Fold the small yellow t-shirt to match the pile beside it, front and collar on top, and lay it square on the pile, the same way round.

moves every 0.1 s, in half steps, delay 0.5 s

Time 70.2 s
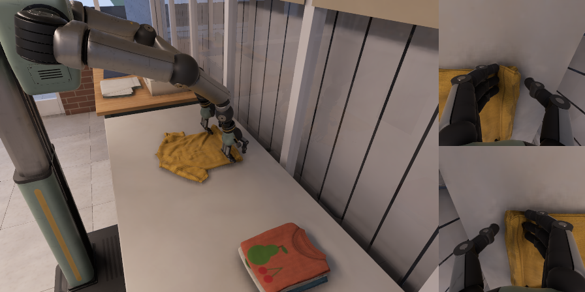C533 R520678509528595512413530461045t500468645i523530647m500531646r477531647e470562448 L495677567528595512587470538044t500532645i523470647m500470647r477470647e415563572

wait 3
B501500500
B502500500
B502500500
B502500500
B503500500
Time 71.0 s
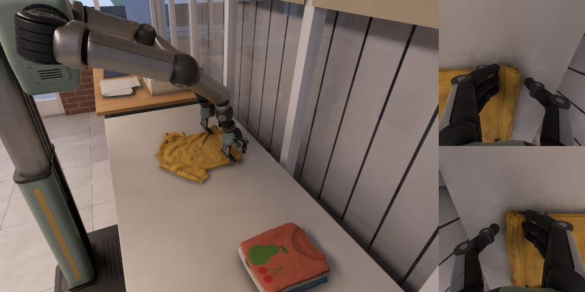C533 R520677509528595512413530461045t500468645i523530647m500531646r477531647e470562448 L494677567528595512587470538044t500532645i523470647m500470647r477470647e415562572

B504500500
B504500500
R499498498 B504500500
B504500500
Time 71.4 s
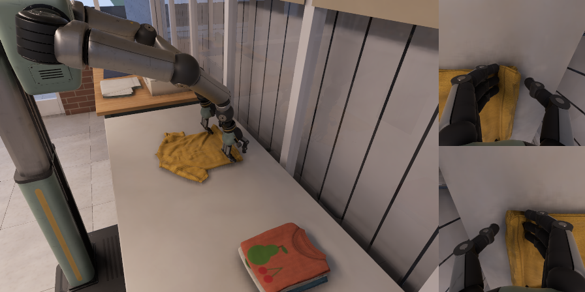C533 R521677509528595512413530461045t500468645i523530647m500531646r477531647e471562448 L495677568528595512587470538044t500532645i523470647m500470647r477469647e416562572

B504500500
B504500500
B505500500
B505500500
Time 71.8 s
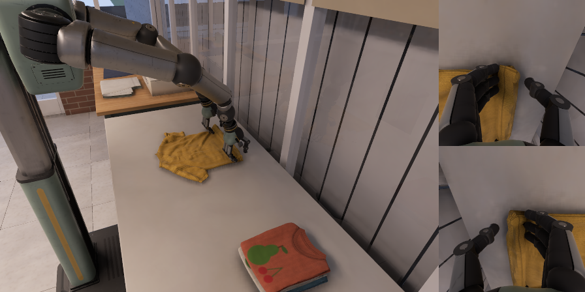C533 R522677510528595512413530461045t500468645i523530647m500531646r477531647e472562449 L497677568528595512587470538044t500532645i523470647m500470647r477469647e417562573

B505500500
B505500500
B506500500
B506500500
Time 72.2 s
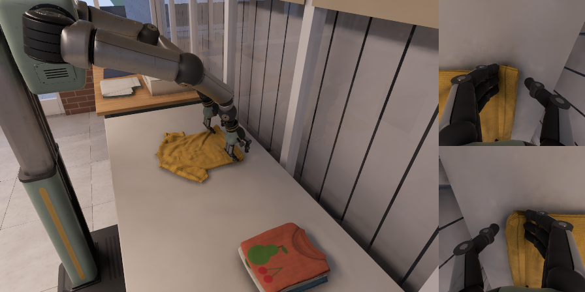C533 R524677510528595512413530461045t500468645i523530647m500531646r477531647e474562450 L498677569528595512587469538044t500532645i523470647m500470647r477469647e419562574

B505500500
B505500500
B505500500
B505500500
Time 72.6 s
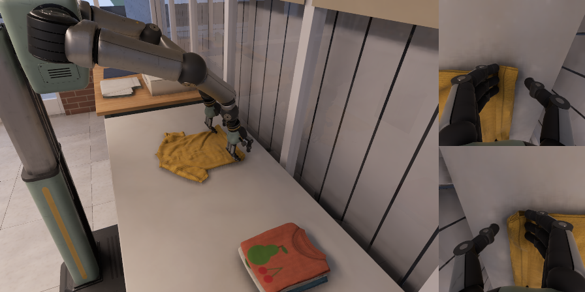C533 R526677511528595512413530461045t500468645i523530647m500531646r477531647e476562451 L501677570528595512587470538044t500532645i523470647m500470647r477469647e421562575

B505500500
B505500500
B505500500
B505500500
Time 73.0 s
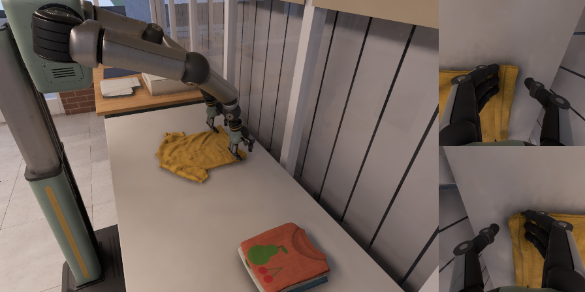C533 R528677512528595512413530461045t500468645i523530647m500531646r477531647e478562452 L503677571528595512587470538044t500532645i523470647m500470647r477469647e423562576

B504500500
B503500500
B503500500
B503500500
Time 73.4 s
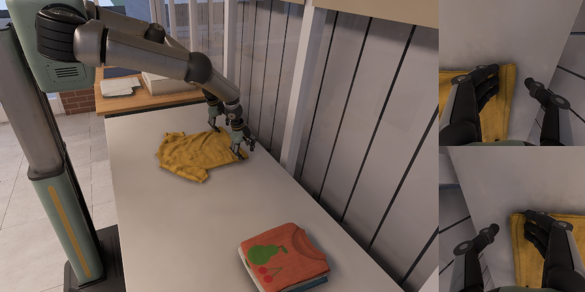C533 R530677513528595512413530461045t500468645i523530647m500531646r477531647e480562453 L505677572528595512587470538044t500532645i523470647m500470647r477469647e425562577

B503500500
B503500500
hold
B501500500
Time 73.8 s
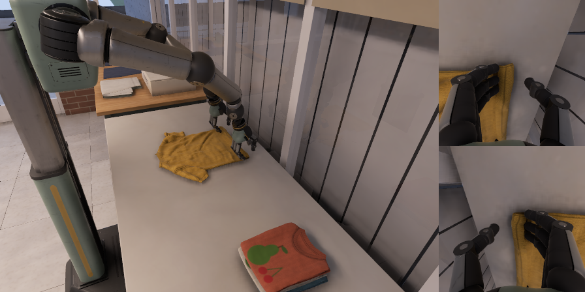C533 R532677514528595512413530461045t500468645i523530647m500531646r477531647e482562453 L506677572528595512587470538044t500532645i523470647m500470647r477469647e427562577

B501500500
hold
hold
B503500500
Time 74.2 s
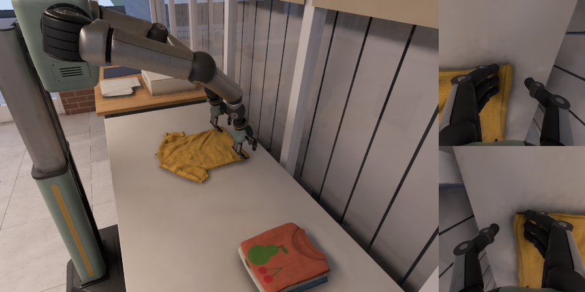C533 R533678514528595512413530461045t500468645i523530647m500531646r477531647e483562454 L507677573528595512587470538044t500532645i523470647m500470647r477469647e428562578

B506500500
B509500500
B511500500
B513500500
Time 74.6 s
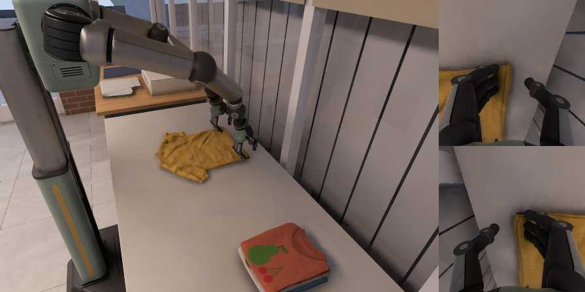C533 R533677514528595512413530461045t500468645i523530647m500531646r477531647e483562454 L507677573528595512587470538044t500532645i523470647m500470647r477469647e428562578

B513500500
B511500500
B509500500
B506500500
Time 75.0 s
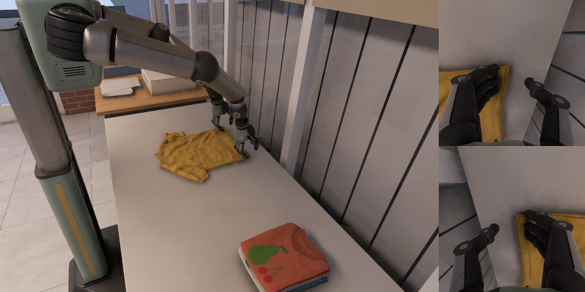C533 R536677516528595512413530461045t500468645i523530647m500531646r477531647e486562455 L511677574528595512587470538044t500532645i523470647m500470647r477469647e431563579

hold
hold
hold
hold
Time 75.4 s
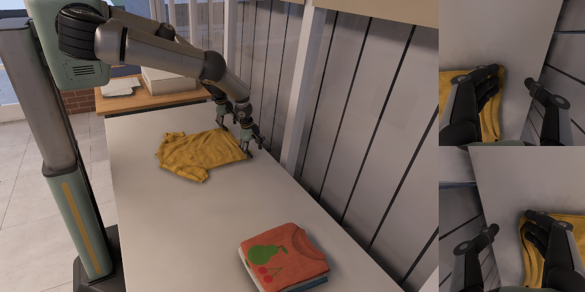C533 R541678518528595512413530461045t500468645i523530647m500531646r477531647e491562457 L515678576528595512587470538044t500532645i523470647m500470647r477469647e436562581

hold
hold
R500498500t500499500i500502500m500501500r500501500 L500498500t500501500i500499500m500499500r500499500
R502498499501500497500t500495500i500505500m500505500r500505500 L501496502501500497500t500505500i500495500m500495500r500495500
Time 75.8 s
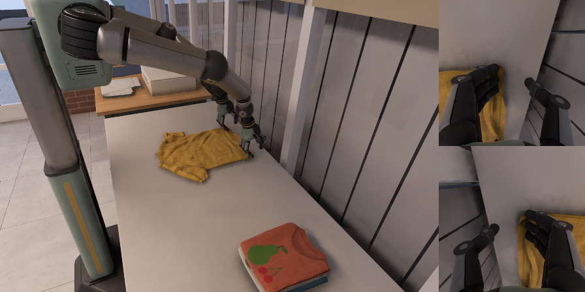C533 R541677518528595512413530461045t500468645i523530647m500531646r477531647e491562457 L516677577528595512587469538044t500532645i523470647m500470647r477469647e436562582

R507498500502500496500 L505496504502500496500
R512496500501500494500 L509498506502500496500m500496500
R515496502503500493500 L512498509503500493500
R518498503504500491500 L515496512504500491500
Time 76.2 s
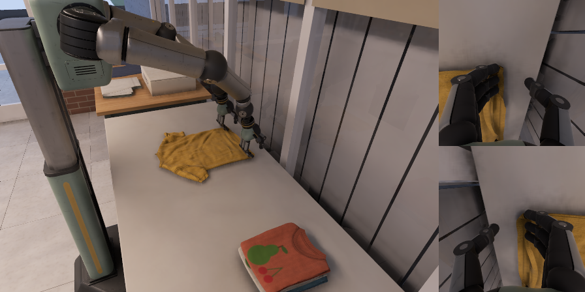C533 R542677518528595512413530461045t500468645i523531647m500531646r477531647e491562458 L516677577528595512587470538045t500532645i523469647m500470647r477469647e436562581

R518498503505500490500 L515496512505500490500
R517494504504500488500 L516494511506500487500
R513490502505502490500 L511490507505500490500
R506484501505502492500 L505484504503500493500
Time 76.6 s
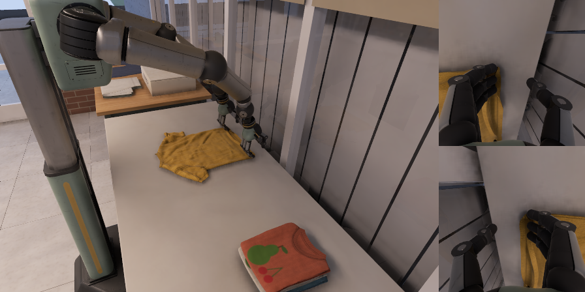C533 R545677519531594514414534462054t500464645i523535646m500535646r477535647e491562458 L518677578531594514586466538053t500536645i523465647m500465647r477465647e436563581

R503468501 L503468501
R503452501 L502452499501500497500
R501444502 L499444498500500500500
R497442499499500503500 L497442499499500503500
